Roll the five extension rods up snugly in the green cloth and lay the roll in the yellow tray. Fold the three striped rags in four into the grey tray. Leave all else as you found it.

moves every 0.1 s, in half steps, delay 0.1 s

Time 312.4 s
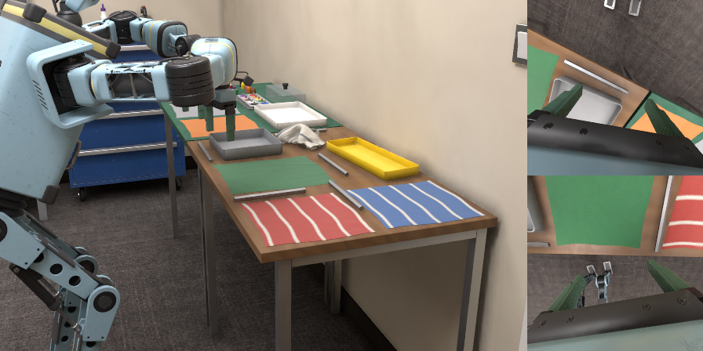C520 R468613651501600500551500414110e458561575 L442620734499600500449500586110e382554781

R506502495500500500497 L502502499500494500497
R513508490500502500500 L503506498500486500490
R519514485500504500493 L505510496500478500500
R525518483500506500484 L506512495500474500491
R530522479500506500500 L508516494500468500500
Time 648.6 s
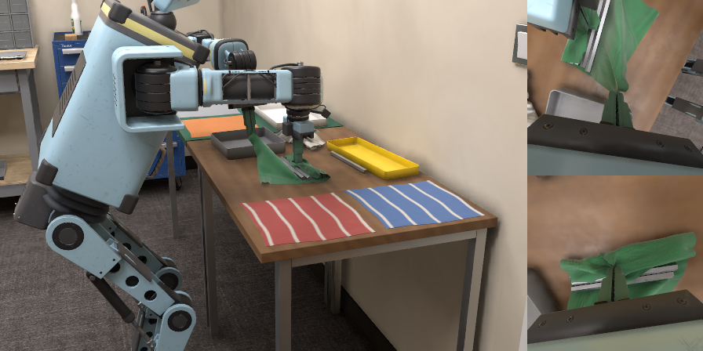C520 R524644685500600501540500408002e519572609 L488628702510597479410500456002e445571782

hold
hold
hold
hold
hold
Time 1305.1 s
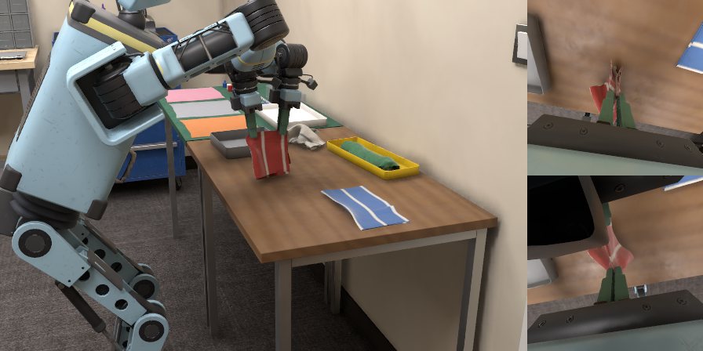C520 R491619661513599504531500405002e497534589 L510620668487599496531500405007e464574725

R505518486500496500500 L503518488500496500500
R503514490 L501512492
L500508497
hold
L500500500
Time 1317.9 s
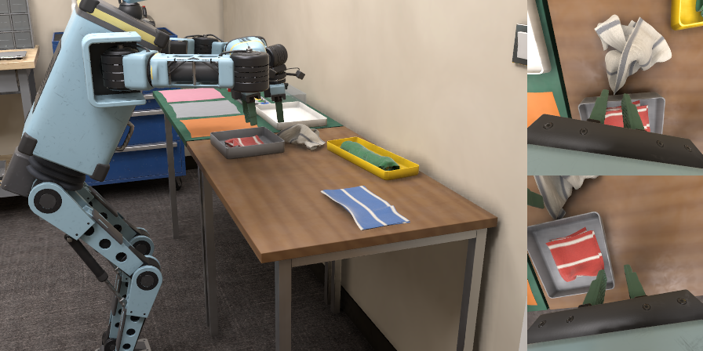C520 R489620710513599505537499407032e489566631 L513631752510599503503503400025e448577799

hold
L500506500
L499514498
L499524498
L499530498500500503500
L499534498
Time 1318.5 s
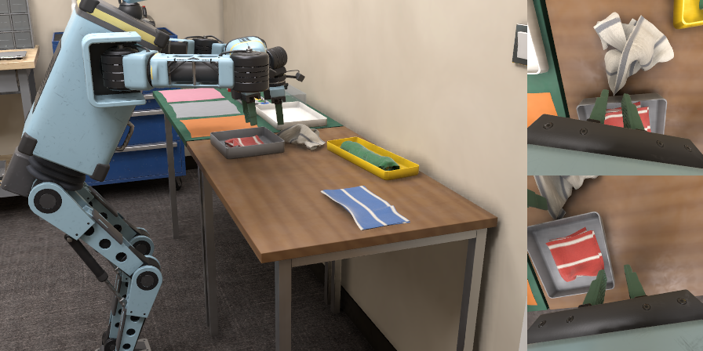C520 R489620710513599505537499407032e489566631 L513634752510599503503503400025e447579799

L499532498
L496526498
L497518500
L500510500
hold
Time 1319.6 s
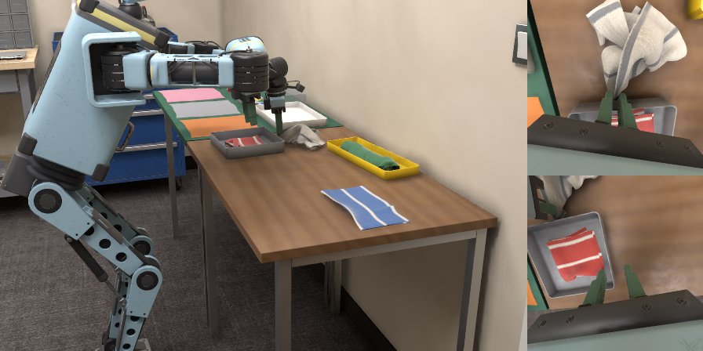C520 R489620710513599505537499407032e489566631 L512641752508600502503502400002e447582798

hold
hold
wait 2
L500486500
L502472499
L504454499500500497500
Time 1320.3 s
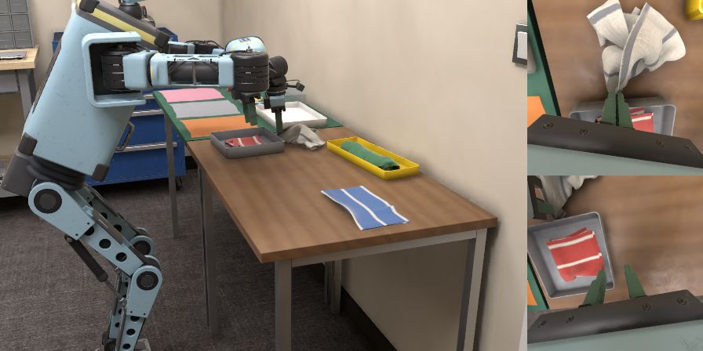C520 R489620710513599505537499407032e489566631 L512638752508600503503502400002e447581798

L506442498
L509432498501504494500
L513426497503510490500
L518424494505516486500
L521424491505520486500
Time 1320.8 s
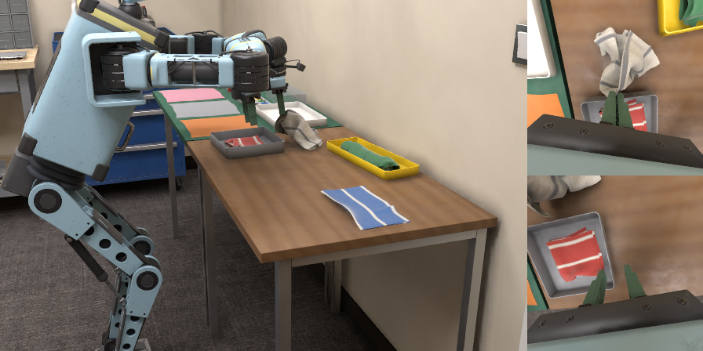C520 R489620710513599505537499407032e489566631 L515620751516599504497504400002e448572799

L524426489505522483500
L523428487505522483500
L517434489505522483500
L513438490503522485500
L508444491500524484500
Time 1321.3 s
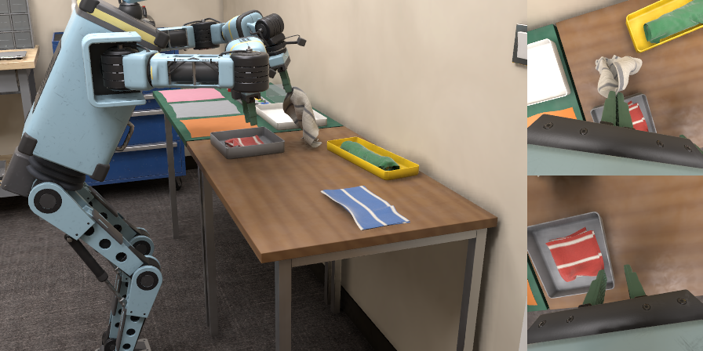C520 R489620710513599505537499407032e489566631 L520602748531595503478510403002e448562799

L508446491497526487500
L507452492499526488500
L505454491499526488500
L505456491499526488500
L504458492499524488500
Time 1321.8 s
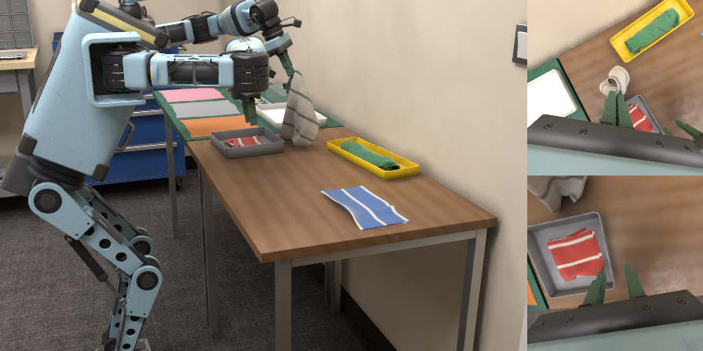C520 R489620710513599505537499407032e489566631 L522589745541591493457513411002e447558802

L502456493499524488500
L502456493497526487500
L503456495497526487500
L502456496497524490500
L500454497497524490500
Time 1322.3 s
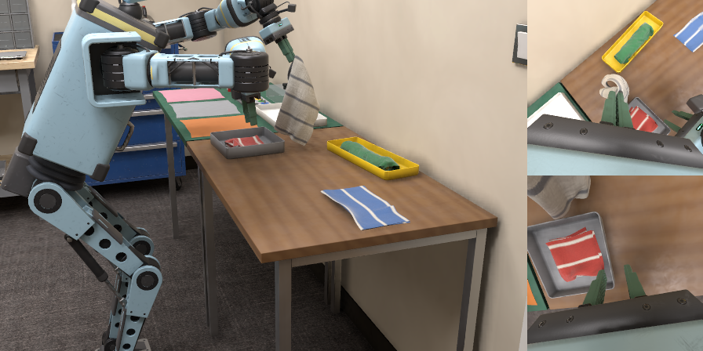C520 R489620710513599505537499407032e489566631 L523577744548586481439517423002e445555805

L500452500493524488500
L497452505492524486500
L491454512492524486500
L488452517493524488500
L487452523491524489500
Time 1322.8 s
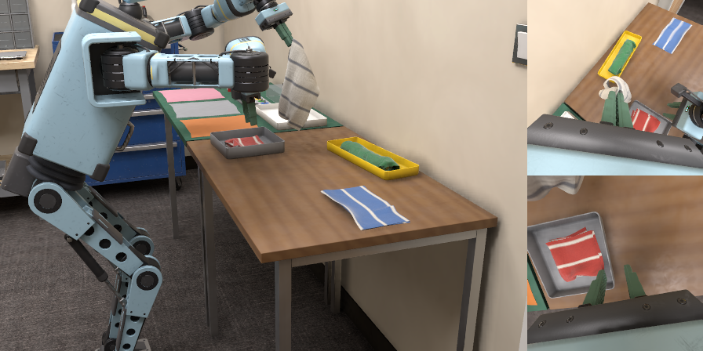C520 R489620710513599505537499407032e489566631 L521564746552578465426521436002e441555811

L487454523491522489500
L486460521493518491500e483496524
L488468517495514491500
L491476512497512492500
L496492508
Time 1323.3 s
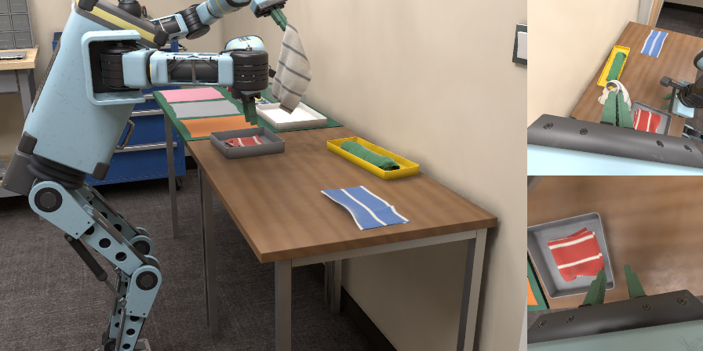C520 R489620710513599505537499407032e489566631 L518554751552571452418524448002e437555817

hold
hold
hold
hold
hold
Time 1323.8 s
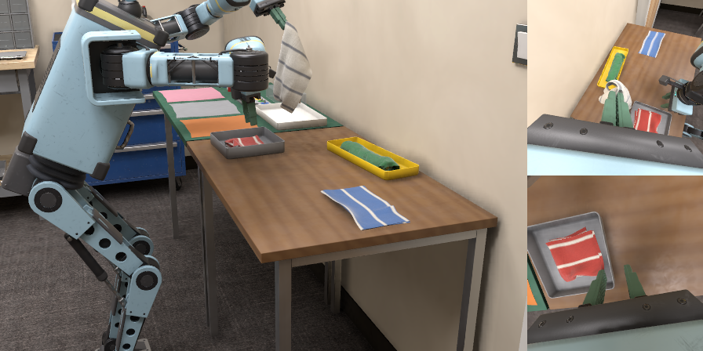C520 R489620710513599505537499407032e489566631 L518554751552571452418524448002e437555817

hold
hold
hold
hold
hold
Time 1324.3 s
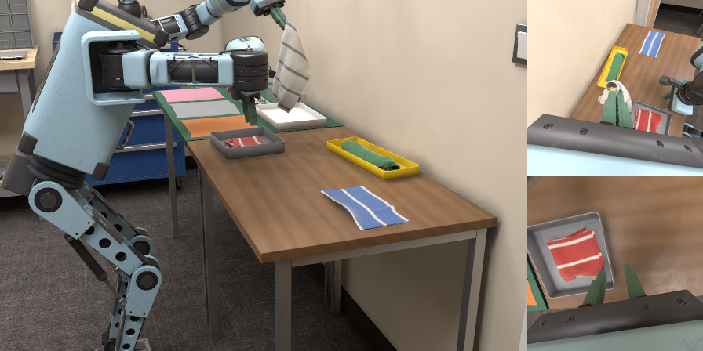C520 R489620710513599505537499407032e489566631 L518554751552571452418524448002e437555817

hold
hold
hold
hold
hold
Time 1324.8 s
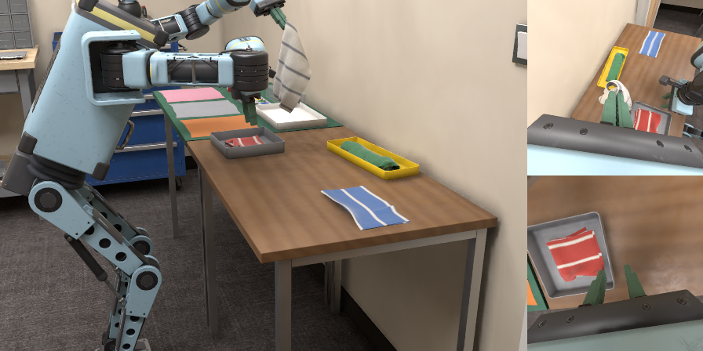C520 R489620710513599505537499407032e489566631 L518554751552571452418524448002e437555817

hold
hold
hold
hold
hold
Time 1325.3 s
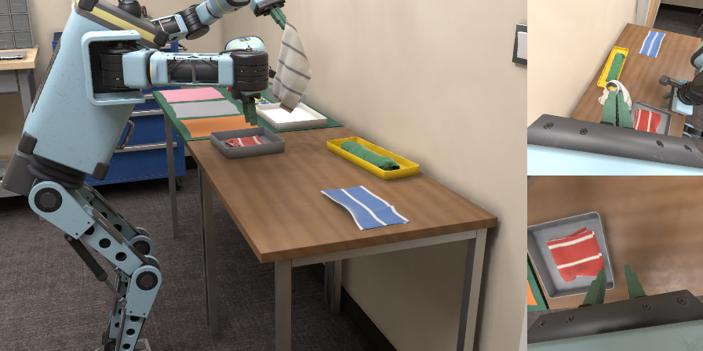C520 R489620710513599505537499407032e489566631 L518554751552571452418524448002e437555817

hold
hold
hold
hold
hold
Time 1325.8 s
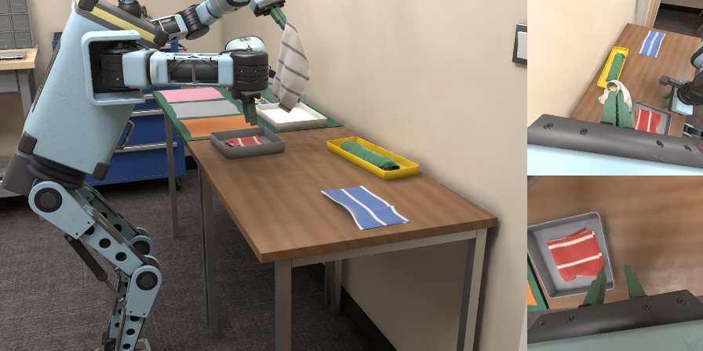C520 R489620710513599505537499407032e489566631 L518554751552571452418524448002e437555817

hold
B500499500
B500497500
B499493500
B499488500
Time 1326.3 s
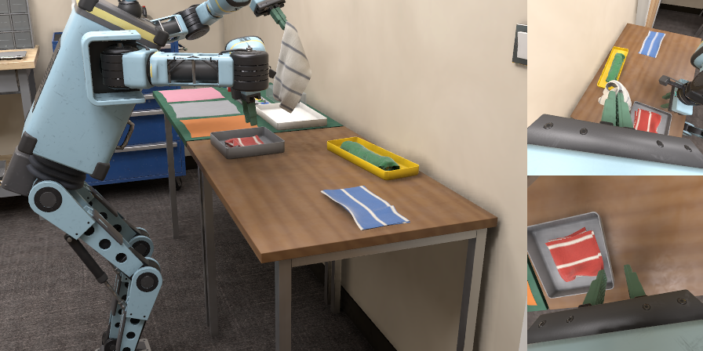C520 R490620709513599504537499407032e489566629 L518554750552571452418524448002e437555816

B499484500
B498480500
B498476501
B498473501
B498470501
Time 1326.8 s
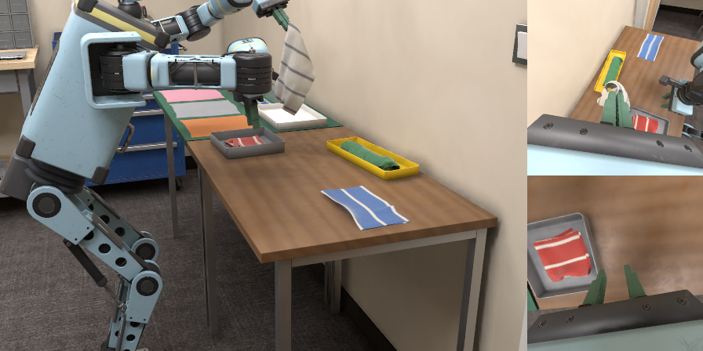C520 R492620698513599505537499407032e492566618 L521554739552571452418524448002e439555805

B497467500
B497465500
B497464500
B497462501
B497462501
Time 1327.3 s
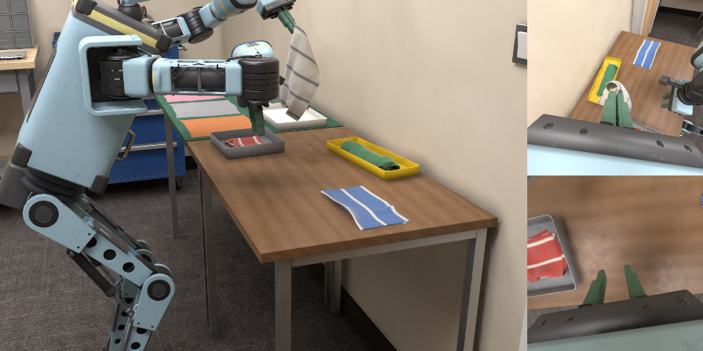C520 R496620679513599505537499407032e496566600 L524554721552571452418524448002e443555786

B497462501
B497462500
B497463500
B497464501
B497467501
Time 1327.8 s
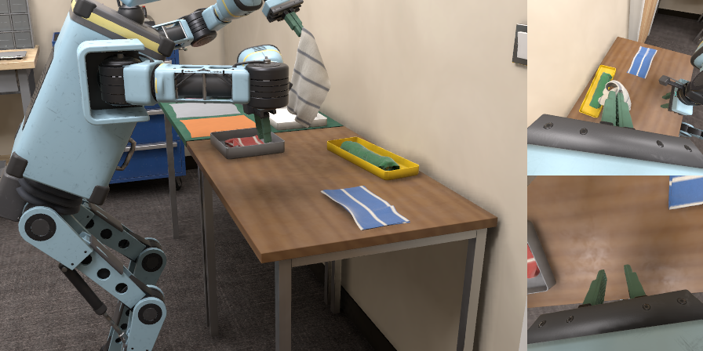C520 R500620660513599505537499407032e500566580 L529554701552571452418524448002e447555767

B497469501
B498472500
B498475500
B498479500
B499483500
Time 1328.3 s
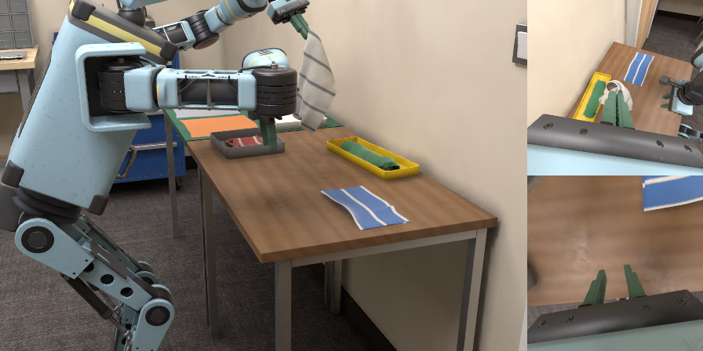C520 R503620646513599505538500407032e503566566 L532554687552571452419524447002e450555753

B499487500
B499491500
hold
hold
hold
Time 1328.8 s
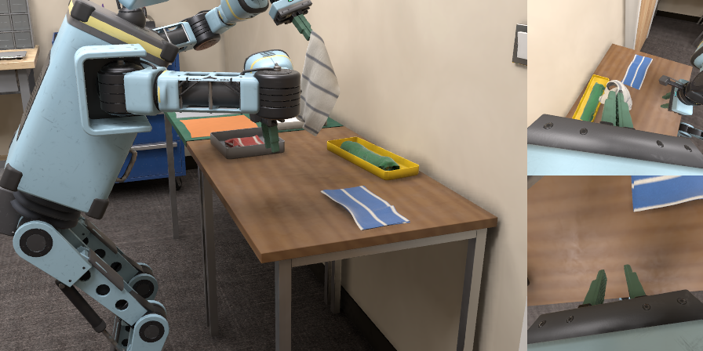C520 R504620642513599505538500407032e504566562 L532554683552571452419524447002e451555749

hold
hold
hold
hold
hold
